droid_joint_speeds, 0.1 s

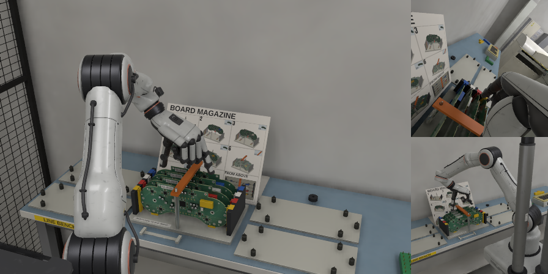R joints -21 33 85 -66 97 95, 648 68 178, 0 -5 -100, -1 -100 5, 97, tips 21 -15 175, 22 145 177, 9 62 105, -14 57 94, -30 55 85. Torso joints 557. Base. Camera -508 -430 920, 83 31 -45, 35 -94 -1

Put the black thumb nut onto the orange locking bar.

[0.28, -0.04, -0.05, 0.11, -0.38, -0.43, 0.42, 0.000, 0.049, -0.002, 0.000, -0.048, -0.004, 0.000, 0.000, 0.000, 0.000, 0.000, 0.000, 0.000, 0.000, 0.000, 0.000, 0.000, 0.000, 0.00]
